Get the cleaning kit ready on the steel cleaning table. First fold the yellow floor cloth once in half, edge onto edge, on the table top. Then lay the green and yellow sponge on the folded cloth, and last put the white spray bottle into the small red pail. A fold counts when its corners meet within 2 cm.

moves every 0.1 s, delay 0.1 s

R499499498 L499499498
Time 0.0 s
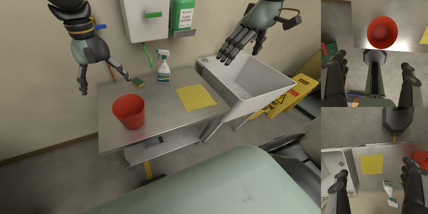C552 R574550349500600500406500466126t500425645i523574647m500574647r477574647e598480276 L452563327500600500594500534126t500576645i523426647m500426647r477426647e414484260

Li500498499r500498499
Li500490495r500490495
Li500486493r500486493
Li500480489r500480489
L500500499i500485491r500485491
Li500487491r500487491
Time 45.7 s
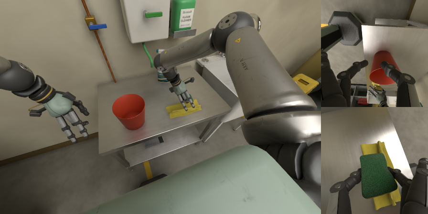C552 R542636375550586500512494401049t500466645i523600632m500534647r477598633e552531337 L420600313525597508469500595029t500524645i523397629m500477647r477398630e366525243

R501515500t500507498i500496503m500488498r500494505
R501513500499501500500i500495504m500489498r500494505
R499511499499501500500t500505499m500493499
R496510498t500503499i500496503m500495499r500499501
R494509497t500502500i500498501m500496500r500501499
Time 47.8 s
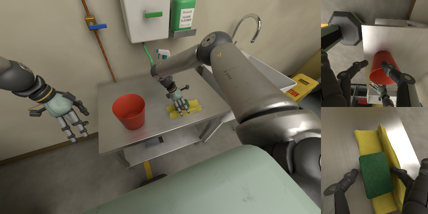C552 R538649374551586496509490401079t500451645i523602629m500547646r477601630e545542339 L420600313525596508469500595029t500524645i523397629m500477647r477398630e366525242

R501470499t500499500
R501465500t500498500m500502500e498474495
R501466499e494471493
R501473499
R501482499
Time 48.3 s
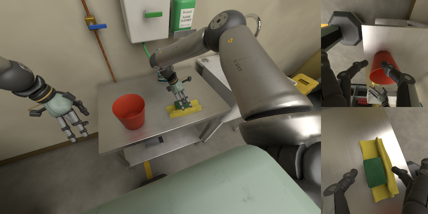C552 R538633374550586496509490401082t500449645i523602629m500549646r477601630e546529337 L420600313525596508469500595029t500524645i523397629m500477647r477398630e366525243

R501491499
hold
hold
hold
Rt500498500i500499501m500502500r500500499
Rt500492502i500492507m500508502r500494505
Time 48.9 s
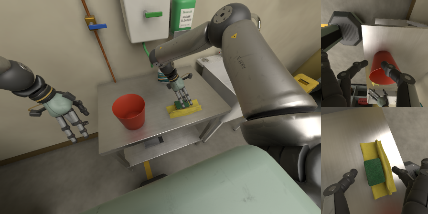C552 R538630374551586496509490401083t500449645i523602629m500549646r477601630e547526336 L420600313525597508469500595029t500524645i523397629m500477647r477398630e366525242

Rt500485502i500482513m500514502r500485511
Rt500482501i500478514m500515501r500479512
Rt500484499i500482510m500515499r500482509
Ri500486506m500511498
Rt500493498r500495501
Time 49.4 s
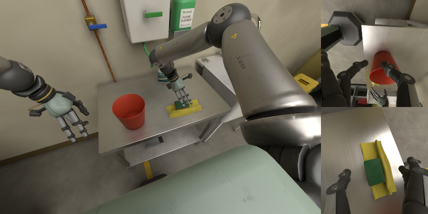C552 R538630374551586496509490401122t500430646i523580644m500569648r477577646e547526336 L420600313525596508469500595029t500524645i523397629m500477647r477398630e366525242

Rt500496499r500498501
hold
R500498501500500502500t500503500i500496500m500496500r500495500
R500495506501501505500t500508500i500493500m500492500r500492500
R500492511502503510500t500511500i500490500m500490500r500490500
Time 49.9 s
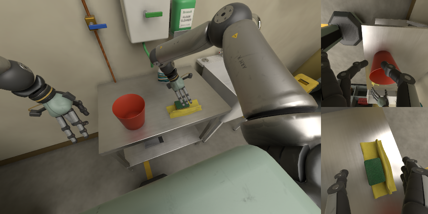C552 R538629375549587496509490401126t500427645i523572647m500571647r477571647e547526336 L420600313525596508468500595029t500524645i523397629m500477647r477398630e366525242

R499489516503504515500t500510500i500490500m500490500r500490500
R499486519504504517500t500508499i500489500m500490500r500490500
R499486520504504517500t500507500i500489500m500489500r500489500
R498486520504505518500t500506500i500489500m500489500r500489500
R498486520504505518500t500506500i500489500m500488500r500488500
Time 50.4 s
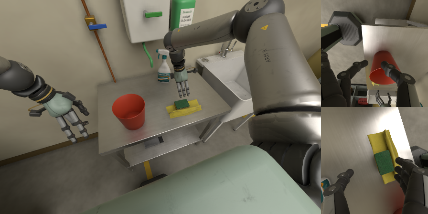C552 R536623385523597499504498400097t500440645i523555647m500555647r477555647e562522334 L420600313525596508469500595029t500524645i523397629m500477647r477398630e366525242

R498486519504504518500t500507499i500488500m500488500r500488500
R498487519504504518500t500508499i500488500m500488500r500488500e529509497
R498487519503504517500t500509500i500488500m500488500r500488500e526512497
R498487520504505517500t500509500i500495500m500495500r500495500
R497487520504505518500t500510500i500495500m500495500r500495500
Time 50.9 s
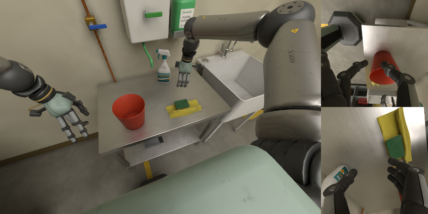C552 R534616396490599505494505400070t500450645i523538647m500537647r477538647e580525332 L420600313525597508469500595029t500524645i523397629m500477647r477398630e366525242

R498487519504504518500t500510500i500496500r500497500
R498487519504504517500t500510500r500497500
R497487519504504517500t500501500i500498500m500498500
R497487519504504517500t500504499i500496499m500497499r500496499
R497487519504505518500t500502500i500499500m500499500r500499500
